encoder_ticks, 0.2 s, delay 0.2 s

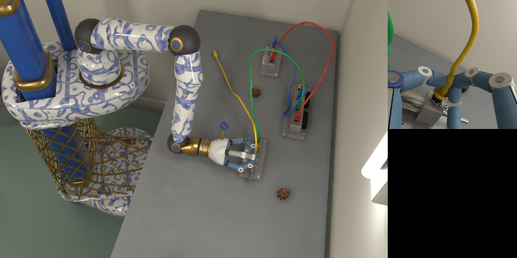R joints 28 69 -30 109 -16 -93 119, 529 -414 76, 93 -37 0, -37 -93 -1, 4, tips 0 -17 132, 8 4 133, -2 4 133. Torso joints 526. Base. Camera 243 -1046 1174, 8 57 -82, 99 -14 0
2361,2835,1705,3283,1870,987,3403,4,0,-17,132,8,4,133,-2,4,133,526,0,0,2048

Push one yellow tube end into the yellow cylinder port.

2360,2828,1704,3292,1864,992,3399,31,0,11,109,-27,-16,89,26,-15,90,525,0,0,2048
